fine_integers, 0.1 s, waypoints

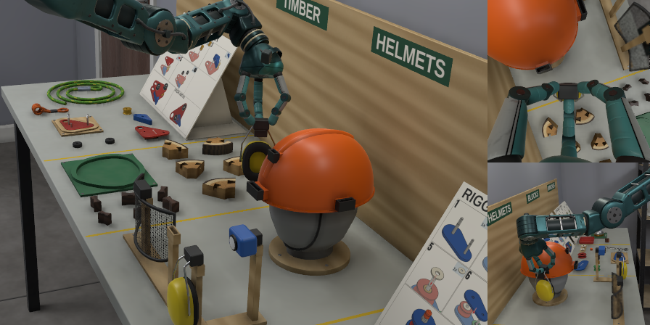R 592 154 241, -12 -41 -90, -71 67 -21, 25, tips 0 -26 152, 21 12 152, -11 7 149. Base. Camera -33 -1284 806, 35 85 -39, 93 -36 5
59221,15446,24073,10622,-26179,4977,2550,0,-2578,15176,2099,1212,15177,-1136,656,14900,0,0,0

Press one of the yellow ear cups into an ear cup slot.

58639,15503,24438,10569,-26261,5057,1168,0,707,13288,-1400,-1588,12075,466,-745,13698,814,-2,-77
